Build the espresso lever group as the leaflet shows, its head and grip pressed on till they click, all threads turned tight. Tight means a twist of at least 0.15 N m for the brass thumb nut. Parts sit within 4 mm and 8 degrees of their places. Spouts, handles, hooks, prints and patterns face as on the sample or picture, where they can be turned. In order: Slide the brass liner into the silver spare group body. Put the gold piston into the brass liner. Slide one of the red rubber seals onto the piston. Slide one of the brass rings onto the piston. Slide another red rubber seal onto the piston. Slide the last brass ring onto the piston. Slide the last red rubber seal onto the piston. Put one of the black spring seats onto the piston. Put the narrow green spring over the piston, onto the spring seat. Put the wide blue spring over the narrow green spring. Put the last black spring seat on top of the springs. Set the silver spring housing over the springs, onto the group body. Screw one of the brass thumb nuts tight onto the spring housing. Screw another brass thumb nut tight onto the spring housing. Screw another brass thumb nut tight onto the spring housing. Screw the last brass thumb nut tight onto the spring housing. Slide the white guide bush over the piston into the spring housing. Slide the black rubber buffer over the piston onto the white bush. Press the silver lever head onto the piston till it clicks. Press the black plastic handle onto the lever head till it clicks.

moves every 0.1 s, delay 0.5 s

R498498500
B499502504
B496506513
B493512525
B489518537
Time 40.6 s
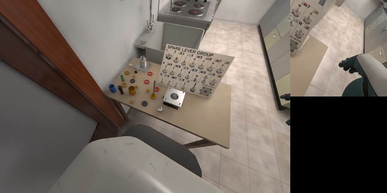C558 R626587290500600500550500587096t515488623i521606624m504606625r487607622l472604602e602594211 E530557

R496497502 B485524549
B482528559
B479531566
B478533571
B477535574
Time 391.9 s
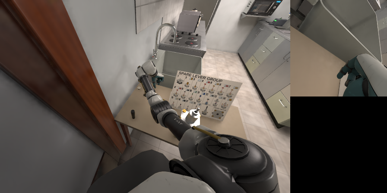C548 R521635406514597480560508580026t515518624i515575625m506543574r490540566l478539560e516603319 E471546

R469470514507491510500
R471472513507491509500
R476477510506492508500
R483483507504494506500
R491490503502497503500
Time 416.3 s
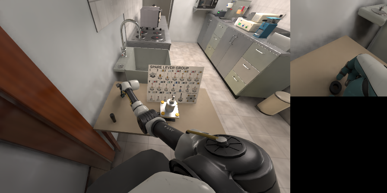C548 R446660399465593487466500594020t516522625i515571625m506544574r490540566l479539560e500608308 E471546

Rt500502499i500495499
R501493498t500506498i501492498m500500498r500500498l500500498
R503484498500499500500t501508497i502492497m500500497r500500497
R513474496500495500500t501506498i501495498m500500497l501500497
R528470491500490500500i500497499m500500497r500500497
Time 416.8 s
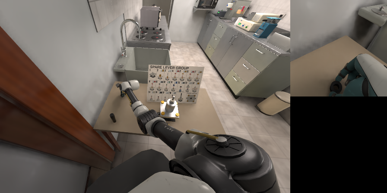C548 R446660399465593487466500594011t515529625i515567626m506544574r490540566l479539560e500608308 E471546

R541469486500486500500t500504499i500496499m500500497l500500498
R547468484500483500500r500501498l500501498
R547468483500482500500t501505499i501494499m500500498
R548468483500482500500r500501499
R548469483499483500500t501506499i501493499m500500498r500501498l500500499
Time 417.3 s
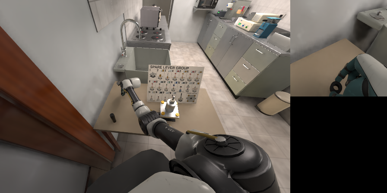C548 R449654398465593486462500593010t515529624i516565625m507544571r490540563l479539557e502610307 E471546

R548468484499483500500t501507499i501493498l500500498
R548468484499483500500m500501498r499501498
R548468484500483500500r499501498
R548469483500483500500t501508498m500500498l500501499
R547469483499483500500
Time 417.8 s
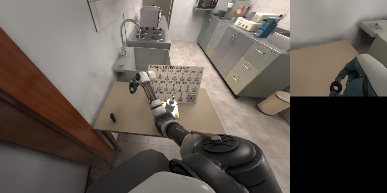C548 R472639390470593478438499579010t515529624i515565626m507544568r490541561l479540555e522615308 E471546

R542471486499485500500
R534476489499488500500
R522484492499492501500
Rt501506499
R502497498500499500500t500504499i500495499m500500501r500500501l501499501
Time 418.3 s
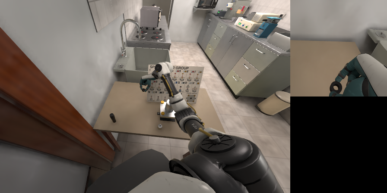C548 R496625382479593470419500558010t515529624i515565625m507544565r490542558l478541553e548610312 E471546

Rm500500502
Rt501504499i500496499m500500503r500499502l501499502
hold
B495498504
B485495511
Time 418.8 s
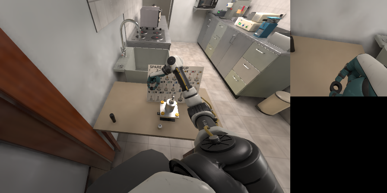C548 R508617378483593466411500545010t515529624i515565625m507544564r490542558l478541552e562601314 E471546

B474492519
B465489525
B457486531
B452483535
B448482539
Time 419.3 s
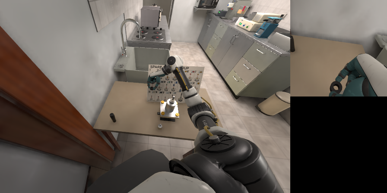C548 R509617378483593466411500545011t516529624i515565625m507544567r490541560l479540554e563601314 E471546

B447481540
B447482539
B450483537
B454484534
B462487528
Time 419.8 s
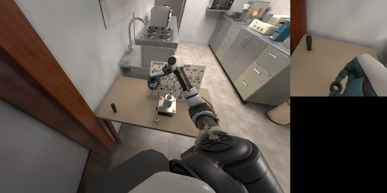C548 R509617378483593467411500545011t516529624i515565625m507544567r490541560l479540554e563601315 E471546

B471490521
B481494514
B491497507
hold
hold
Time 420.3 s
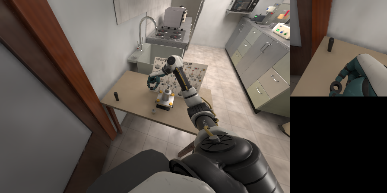C548 R508617378483593467411500545011t516529624i515565625m507544567r490541560l479540554e561601316 E471546

hold
hold
hold
hold
hold
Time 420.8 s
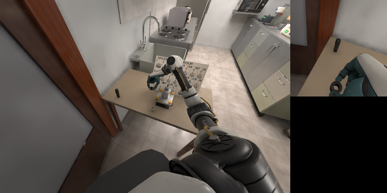C548 R508617378483593467411500545011t516529624i515565625m507544567r490541560l479540554e562601315 E471546

Rt500504499i501495499r500500501
hold
hold
R511489500
R523478501
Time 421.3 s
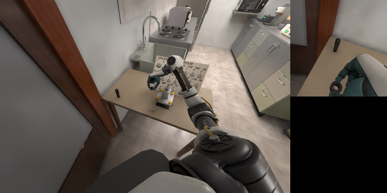C548 R508617378483593467411500545011t516529624i515565625m507544567r490541560l479540554e562601314 E471546

R536468502
R542465502
R546469503
R547477504
R539493503
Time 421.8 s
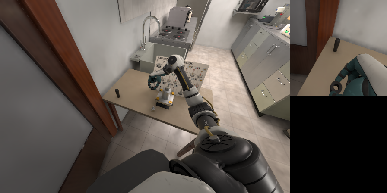C548 R511615378483593467411500545011t515529624i515565625m507544567r490541561l479540555e564600314 E471546

R528505501
R514508499
R504503499
hold
hold
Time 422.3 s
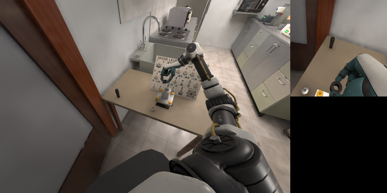C548 R532602381483593467411500545011t515529624i515565625m507544567r490541561l479540555e578585314 E471546

hold
R500498499
hold
R499501498
R499505498
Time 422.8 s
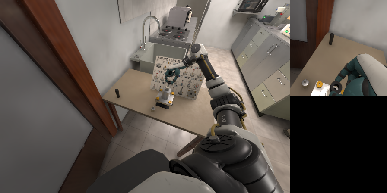C548 R537605381483593467411500545011t515529624i515565625m507544567r490541561l479540555e582583313 E471546

R499509498
R499512498
R499513498
R500512498
R500509499
Rt499505499i500495499
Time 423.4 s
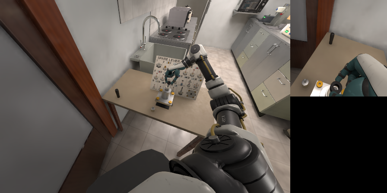C548 R537607381483593467411500545011t515529624i515565625m507544567r490541561l479540555e582583313 E471546

Rt499506499i500494499r500500499
Ri501493499m500500499l500500499
Rt500507498i501492498r500501498l500501499
Rt500504499i501496499r500500499l500500499
R500499499t500499500i499500500m500500501r500500501l500500501
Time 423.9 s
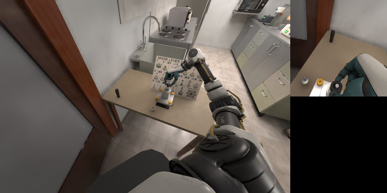C548 R537611381483593467411500545010t516529624i515565625m507544567r490541561l479540555e582585312 E471546

R500494499t500498500i500503500
R500487499t500497500i500503500
R500485499
R500489499m500500501r500499501l501500501
Rt500499500m500500502r500500502l500500502
Rm499501503r500500502
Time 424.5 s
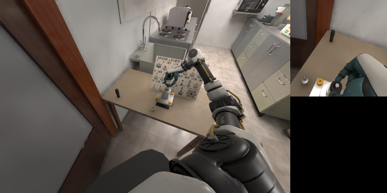C548 R537612381483593467411500545011t516528624i515566626m507544567r490541560l478540554e582585312 E471546

Rm499501503r500500502l500500502
Rt499504501i500494500m500500505r500499504l501499503
Rm500499504
Rt499504500i500494500
Rt500502499i500497499
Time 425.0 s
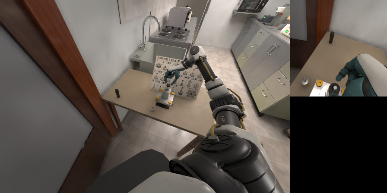C548 R537608381483593467411500545015t516526624i515569626m507544569r490541562l478540556e582584312 E471546

Rt501510497i501490497m500500499r500500499l500500499
Rt500503500i500498500m500500501r500500501l500500501
Rt501509497i502491497m500500499r500500499l500500499
Rt502519493i504482492m500500497r500500497l500500498
R500499498t499497501i499503501m500500501r499500500l501500500
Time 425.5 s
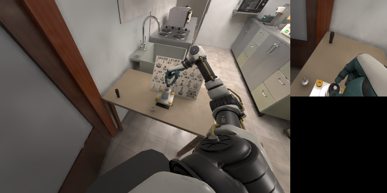C548 R537608381483593467411500545008t515530625i515563626m506543574r490540566l479539559e582584312 E471546

R500502498i497509503m500500502r500500501
R500506498t499492503m500500502r500500502l500500502
R499511499
R500514499
R500518498i499502501
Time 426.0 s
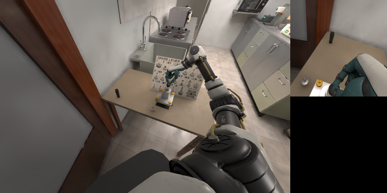C548 R537608381483593467411500545000t516541621i520551622m506544572r490540564l478539558e582584312 E471546

R500518498
R500516498i498504501
Ri498505502
Rt499501499i498507502
Ri498508503
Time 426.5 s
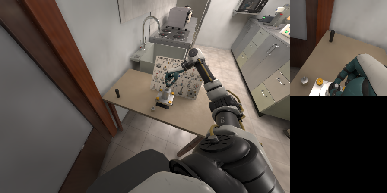C548 R537612381483593467411500545003t516534624i516559625m506544574r490540566l478539560e582585312 E471546

Rt499502499i498509503
R501510498t499493500i497520503
R501500498t499491500i497523503
R502489501t500490499i497524502
R502478506t500497500
R504471511t501501500i501497499
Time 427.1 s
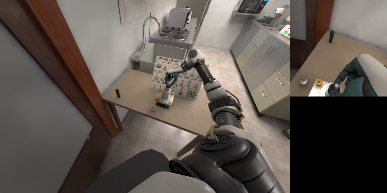C548 R537612383482593468411498545004t515531624i516556624m506543574r490540566l478539560e582586313 E471546

R506476515i501490500
R506485513
R503493507
Ri500498499
hold
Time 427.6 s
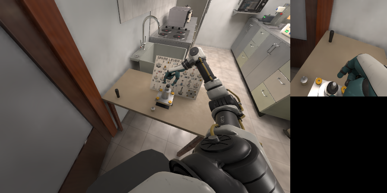C548 R538609382483593467411500545024t515522624i514580626m506543574r490540566l478539560e580584313 E471546

R500498497
hold
hold
Rt500496501i500505501m500500504
Rt500485502i501516502m499504521
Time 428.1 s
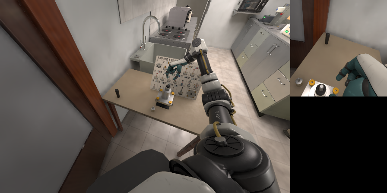C548 R541603388483593467411500545017t515524624i515570626m506543574r490540566l478539560e574583319 E471546

Rt500473501i504527501m498527543
Rt500469498i507526499m497554544
Rt500477497i506519498m501553529
Ri505511498m502538508
Rm502517500
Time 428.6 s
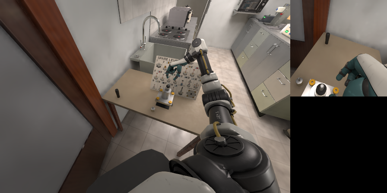C548 R541602388483593467411500545020t515522625i515572626m506543577r490540566l478539560e574583319 E471546

Rm501507499
hold
hold
R496498486503497500500t500512502i500490502m500493500
R491498473506493499500t500517502i500484502m500488500
